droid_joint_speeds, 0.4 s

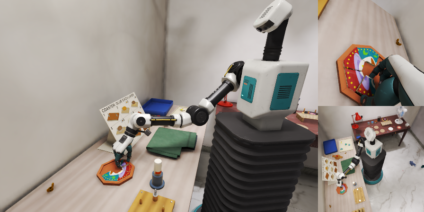R joints 45 -13 52 10 -64 -34, 646 -39 29, 0 0 -100, 78 63 0, 26, tips 15 19 124, 15 74 125, 6 45 64, -10 42 57, -22 41 52. Torso joints 351. Base. Camera 587 684 588, -14 -93 -34, -99 14 4

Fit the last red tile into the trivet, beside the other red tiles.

[0.00, 0.00, -0.02, 0.00, 0.01, 0.00, 0.74, 0.000, -0.019, 0.003, -0.002, 0.021, 0.003, 0.000, 0.000, 0.000, 0.000, 0.000, 0.000, 0.000, 0.000, 0.000, 0.000, 0.000, 0.000, 0.000]
